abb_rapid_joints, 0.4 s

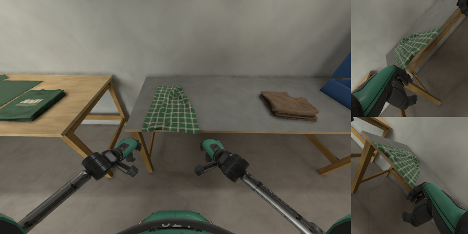R joints -9 40 -29 132 -2 -60 38, 376 -141 55, 19 -1 -98, 96 20 18, 34, tips 15 22 125, 21 71 125, 4 72 125, -12 72 122, -28 74 109. L joints -16 46 -16 132 10 -52 29, 376 191 55, 18 0 -98, -94 28 -17, 34, tips 15 -22 125, 21 -71 125, 4 -72 125, -13 -72 122, -27 -74 109. Torso joints 319. Base. Head 0 42. Camera 101 0 578, 71 0 -71, 0 -100 0
T_ROB_R: MoveAbsJ [-8.5,40.0,-28.6,131.6,-2.4,-60.4,38.5], vmax, fine, tool0;
T_ROB_R: g_MoveTo 33.8;
T_ROB_R: Set_thumb [14.9,22.4,124.5];
T_ROB_R: Set_index [20.9,70.8,125.2];
T_ROB_R: Set_middle [4.3,71.6,125.1];
T_ROB_R: Set_ring [-12.4,72.2,121.6];
T_ROB_R: Set_little [-27.8,74.0,109.1];
T_ROB_L: MoveAbsJ [-16.5,46.1,-16.0,131.6,10.5,-51.6,28.9], vmax, fine, tool0;
T_ROB_L: g_MoveTo 33.9;
T_ROB_L: Set_thumb [15.3,-22.4,124.5];
T_ROB_L: Set_index [20.7,-70.9,125.0];
T_ROB_L: Set_middle [3.7,-71.7,125.4];
T_ROB_L: Set_ring [-12.7,-71.6,121.8];
T_ROB_L: Set_little [-27.2,-74.1,109.0];
Set_torso [319.0];
Set_base [0.0,0.0,0.0];
Set_head [0.1,42.0];

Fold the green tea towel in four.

T_ROB_R: MoveAbsJ [-8.5,40.0,-28.6,131.6,-2.4,-60.4,38.4], vmax, fine, tool0;
T_ROB_R: g_MoveTo 34.0;
T_ROB_R: Set_thumb [14.5,22.1,124.5];
T_ROB_R: Set_index [21.1,71.2,125.9];
T_ROB_L: MoveAbsJ [-16.4,46.1,-16.0,131.6,10.6,-51.6,28.9], vmax, fine, tool0;
T_ROB_L: g_MoveTo 34.2;
T_ROB_L: Set_thumb [15.5,-22.2,124.7];
T_ROB_L: Set_index [20.6,-70.9,125.0];
T_ROB_L: Set_middle [3.7,-71.7,125.3];
T_ROB_L: Set_ring [-12.2,-71.3,121.2];
T_ROB_L: Set_little [-27.1,-74.2,109.0];
Set_base [2.2,-0.1,0.0];
Set_head [-0.1,42.0];
